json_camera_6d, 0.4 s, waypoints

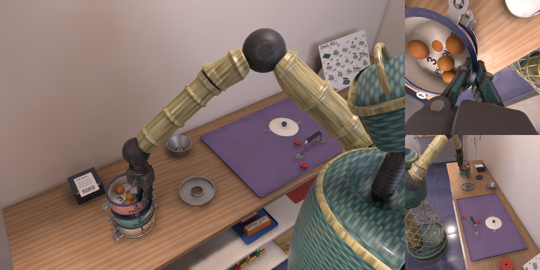R -208 225 1143, -1 75 66, 91 28 -31, 11. Base. Camera 1087, -3 -76 -65
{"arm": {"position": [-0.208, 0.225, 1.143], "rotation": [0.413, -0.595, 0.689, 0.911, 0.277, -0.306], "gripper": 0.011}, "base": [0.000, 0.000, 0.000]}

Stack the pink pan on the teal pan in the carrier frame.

{"arm": {"position": [-0.208, 0.233, 1.150], "rotation": [0.414, -0.595, 0.688, 0.910, 0.282, -0.304], "gripper": 0.000}, "base": [0.000, 0.000, 0.000]}
